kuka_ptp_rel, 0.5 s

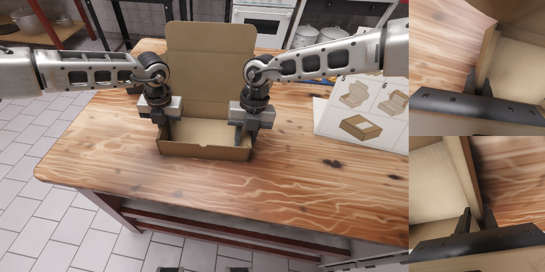R joints 95 23 -122 83 -66 67 -125, 433 -111 33, -25 6 -97, -10 -99 -3, 28. L joints 84 25 -105 81 -93 72 -129, 490 116 25, 0 1 -100, -10 -100 0, 9. Torso joints 415. Base. Head 0 52. Camera 115 0 472, 62 0 -78, 0 -100 0

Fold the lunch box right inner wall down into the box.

R: PTP_REL {A1 -4.96, A2 -5.53, A3 1.51, A4 -16.07, A5 7.52, A6 14.98, A7 -10.01}
R: GRIP(12.7)
L: PTP_REL {A1 -0.05, A2 -0.07, A3 0.02, A4 -0.19, A5 0.05, A6 0.02, A7 -0.13}
L: GRIP(0.5)
